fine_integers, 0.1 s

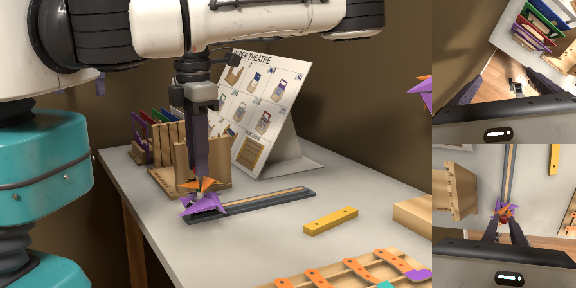R 326 -199 111, 0 0 -100, -70 -72 0, 30. L 515 239 204, 0 0 -100, 0 -100 0, 128. Base. Camera -422 -598 416, 86 41 -30, 42 -91 -4
32619,-19851,11059,29097,-11832,-5,3010,51452,23924,20400,31408,31,-8,12800,0,0,0

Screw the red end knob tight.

32619,-19851,11059,31150,-4034,-3,3010,51453,23911,20375,31410,27,-12,12800,-1,-3,-1
